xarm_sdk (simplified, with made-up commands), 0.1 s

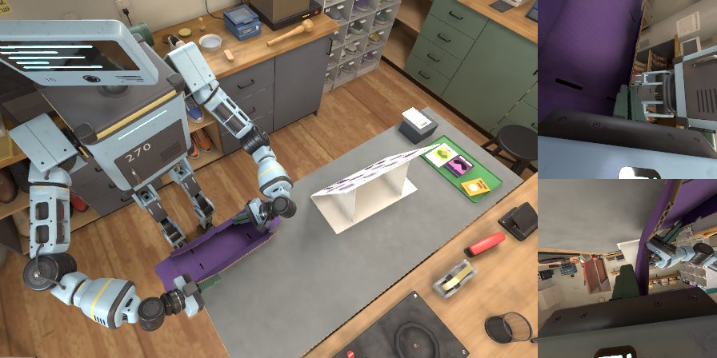R 564 -123 127, 15 92 -35, -99 16 -1, 0. L 419 78 42, -59 -64 -49, -71 13 69, 3. Base. Camera 854 -182 1114, -38 38 -84, 70 71 1
right.set_servo_cartesian([563.7, -123.2, 127.0, -178.0, 69.4, -97.2])
right.set_gripper_position(0)
left.set_servo_cartesian([419.2, 78.1, 42.2, 125.5, -32.0, -63.7])
left.set_gripper_position(21)
base.move(0.0, 0.0, 0.0)

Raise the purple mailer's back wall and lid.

right.set_servo_cartesian([542.7, -121.3, 120.4, -178.2, 66.9, -94.9])
left.set_servo_cartesian([422.6, 74.8, 37.9, 130.2, -31.4, -63.2])
left.set_gripper_position(0)
base.move(-0.1, -0.1, 0.0)
